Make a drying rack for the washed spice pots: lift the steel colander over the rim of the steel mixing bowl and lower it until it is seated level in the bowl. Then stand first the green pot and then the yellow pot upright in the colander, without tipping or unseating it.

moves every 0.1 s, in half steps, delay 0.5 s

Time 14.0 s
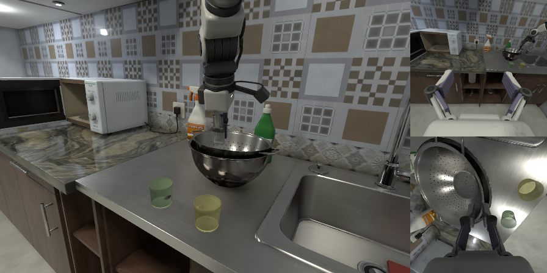C517 R507533376510595531469533411015e498439292 L304493309559507581581496441096e249442206

R501512498
R501512498
hold
hold
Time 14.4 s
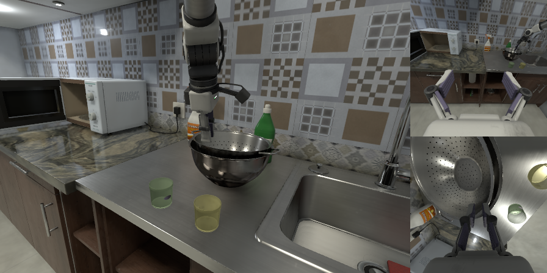C517 R499535384510595531469532411015e489443299 L304493309559507581581496441096e249442206

R501500498
hold
hold
hold
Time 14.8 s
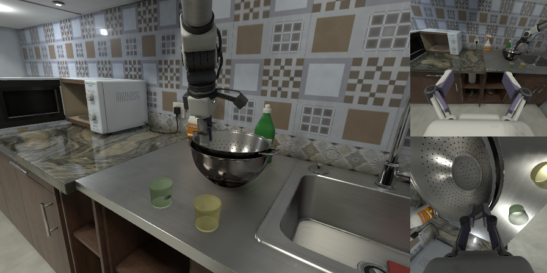C517 R499538384510595531469533411015e488445300 L304493309559507581581496441096e249442206

hold
R501500498
hold
hold
hold
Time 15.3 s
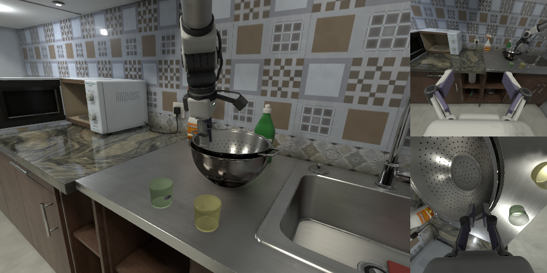C517 R499539384510594531469533411015e488445300 L304493309559507581581496441096e249442206

R494482493
R484466488
R464462477499496496500
R447470467498492494514
R445482465495486489500
R452494470491478482525
R462502475488474480500
R469506477489474482512
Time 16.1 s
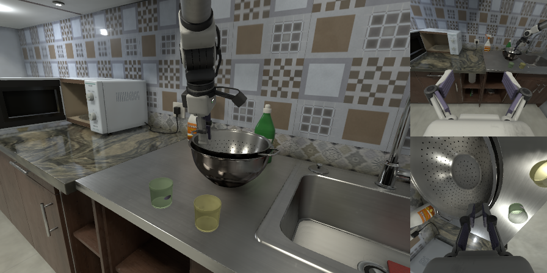C517 R497536384510594531469533411015e488442299 L304493309559507581581496441096e249442206

R473508478489474482500
R473510478486474481512
R474514480486474481500
R474516482487474483512
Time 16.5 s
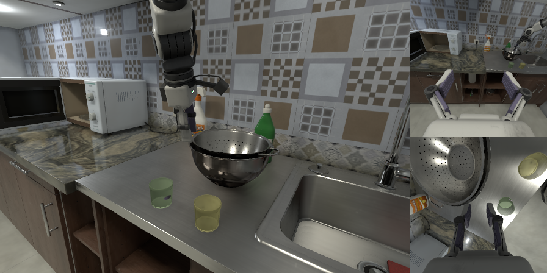C517 R486531377515594530482532407040e482434297 L304493309559507581581496441096e249442206

R477520484485474483500
R479524483485474483515
R479528483485474483500
R476532482485476483500
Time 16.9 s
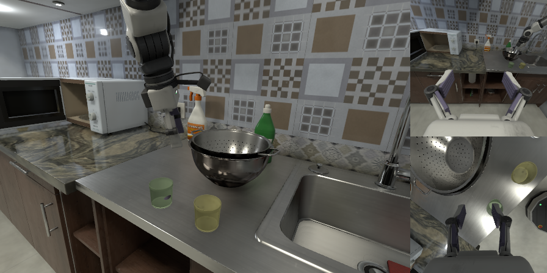C517 R480533373523594525505525403062e474432298 L304493309559507581581496441096e249442206

R476538482489482489500
R477540484492488494500
R486528487495494497500
R496512493
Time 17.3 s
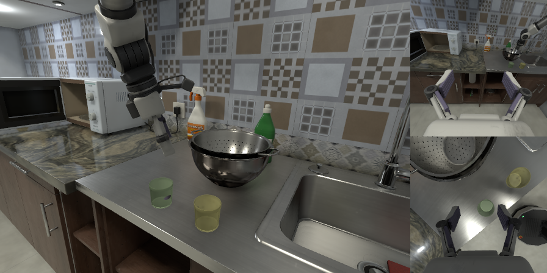C517 R474538370531593520526512404084e465434301 L304493309559507581581496441096e249442206

R501502496
hold
hold
hold
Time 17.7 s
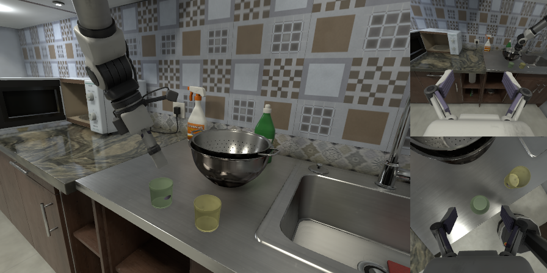C517 R469546367537591517540501408088e457438304 L304493309559507581581496441096e249442206

hold
hold
R504500499
hold
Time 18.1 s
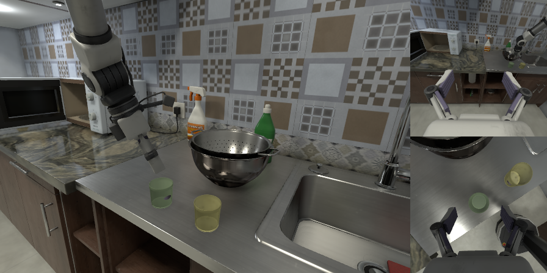C517 R468548366537591516541500409088e456439304 L304493309559507581581496441096e249442206

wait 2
R506512498
R509528502
R513546503
R516556504502500499493
R516556504
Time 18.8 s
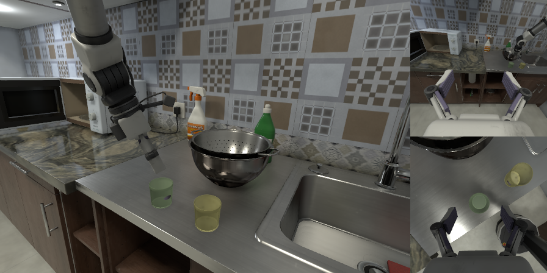C517 R468548366537591516541500409088e456439304 L304493309559507581581496441096e249442206

R513550503500500500491
R509538502
R506524498
R503510497
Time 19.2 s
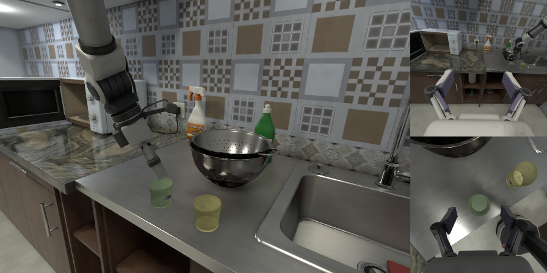C517 R470555367537591516540500409088e457446307 L304493309559507581581496441096e249442206

R503502497
hold
R501498498501500502477
hold
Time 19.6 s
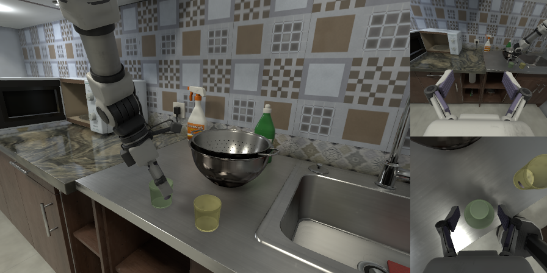C517 R472564368538591516540499409078e457453310 L304493309559507581581496441096e249442206

hold
R503500497
hold
R501500498500500500496
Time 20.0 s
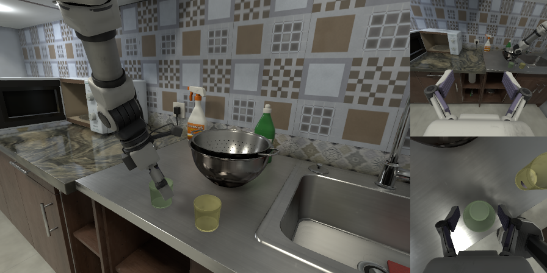C517 R472566368538591516540500409078e457454310 L304493309559507581581496441096e249442206

R501500498
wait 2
R504484499
R506464498
R506440500500498500500
R508422500
R509408502500492500500
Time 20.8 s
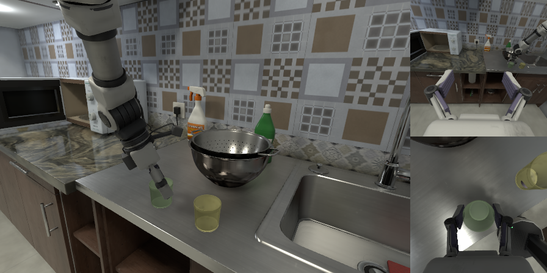C517 R472566368537591517540500409058e457454310 L304493309559507581581496441096e249442206

R509400504500488500500
R515398508499484498500
R524404512499480498500
R540416524500478500500
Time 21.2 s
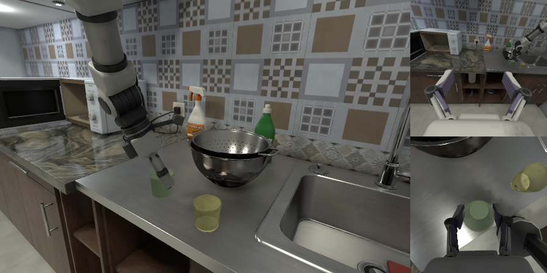C517 R473554369537591517542500409058e460445307 L304493309559507581581496441096e249442206

R558432536500478500500
R573456546500478500500
R583478554502476499500
R588492557501476498500
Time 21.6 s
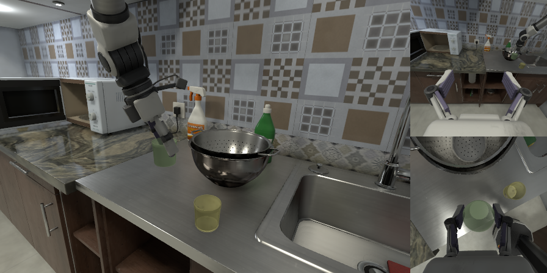C517 R476533371535591521552500415058e465432299 L304493309559507581581496441096e249442206

R586498557501478498500
R583502554501482498500
R578506549504484499500
R563514539504490499500
